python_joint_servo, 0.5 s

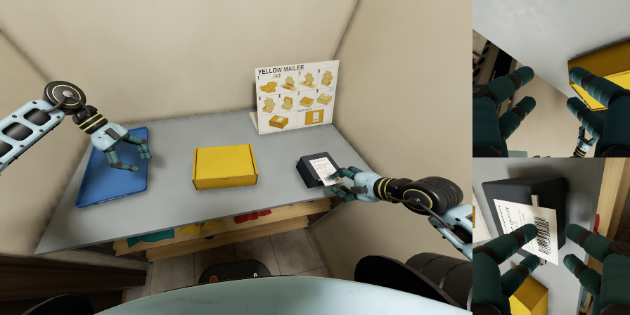R joints 111 132 -126 139 -114 51 6, 353 -386 913, 59 14 -80, -80 -5 -60, 26, tips 19 -21 131, 19 21 131, -19 21 131, -19 -21 131. L joints 72 62 -68 88 -68 98 -1, 453 268 991, -25 -43 -87, 87 -50 0, 34, tips 19 25 131, 19 -25 131, -19 -25 131, -19 26 131. Torso joints 700. Base. Head -6 52. Camera 127 -8 1393, 61 -6 -79, -10 -99 0
right.servo_j([1.938, 2.312, -2.206, 2.432, -1.983, 0.882, 0.109])
right.gripper.move(0.026)
right.move_thumb(0.019, -0.021, 0.131)
right.move_index(0.019, 0.021, 0.131)
right.move_middle(-0.019, 0.021, 0.131)
right.move_ring(-0.019, -0.021, 0.131)
left.servo_j([1.264, 1.075, -1.181, 1.542, -1.193, 1.713, -0.022])
left.gripper.move(0.034)
left.move_thumb(0.019, 0.025, 0.131)
left.move_index(0.019, -0.025, 0.131)
left.move_middle(-0.019, -0.025, 0.131)
left.move_ring(-0.019, 0.026, 0.131)
torso.move(0.700)
base.move(0.000, 0.000, 0.000)
head.move(-0.103, 0.908)

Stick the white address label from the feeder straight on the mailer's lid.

right.servo_j([1.902, 2.308, -2.323, 2.436, -2.236, 0.671, 0.199])
right.gripper.move(0.008)
right.move_thumb(0.019, -0.011, 0.131)
right.move_index(0.019, 0.012, 0.131)
right.move_middle(-0.019, 0.012, 0.131)
right.move_ring(-0.019, -0.012, 0.131)
left.gripper.move(0.033)
left.move_thumb(0.019, 0.026, 0.131)
left.move_ring(-0.019, 0.026, 0.130)
